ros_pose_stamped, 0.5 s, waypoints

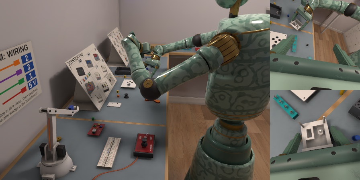R 626 -179 820, 16 68 -72, 98 -22 1, 83. L 504 64 1048, 3 -89 -46, -94 -19 29, 110. Base. Camera -38 1108 1372, 46 -78 -43, -86 -51 -1
right_pose: {position: {x: 0.6256, y: -0.1793, z: 0.8203}, orientation: {x: -0.721, y: -0.581, z: -0.297, w: 0.233}}
right_gripper: {position: 0.0831}
left_pose: {position: {x: 0.5045, y: 0.0636, z: 1.0476}, orientation: {x: 0.706, y: -0.481, z: 0.308, w: 0.418}}
left_gripper: {position: 0.1100}
base: {forward: 0.0000, left: 0.0000, turn_left: 0.000}

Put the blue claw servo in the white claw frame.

right_pose: {position: {x: 0.6234, y: -0.1945, z: 0.8814}, orientation: {x: -0.721, y: -0.581, z: -0.297, w: 0.232}}
left_pose: {position: {x: 0.5044, y: 0.0636, z: 1.0476}, orientation: {x: 0.706, y: -0.481, z: 0.308, w: 0.418}}
base: {forward: 0.0000, left: 0.0001, turn_left: 0.000}
